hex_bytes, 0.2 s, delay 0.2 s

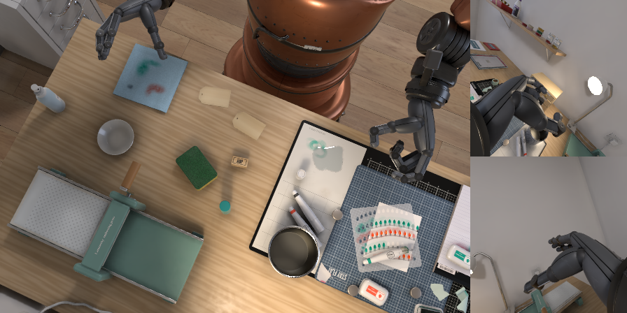R -174 699 322, 9 15 -99, -90 -41 -14, 81, tips 13 -10 103, 18 89 104, 3 90 105, -11 90 102. L 227 673 127, -84 20 -50, -53 -12 84, 30, tips 13 -9 93, 13 -68 92, 5 -37 63, -9 -34 56. Camera 1087, 0 98 20, 100 0 0

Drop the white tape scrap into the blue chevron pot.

80080080080080080000080080080080080080080080080080080080060C70390875A6BF8A5D487FC7EE7F280C8087E980D8007F58008007F4
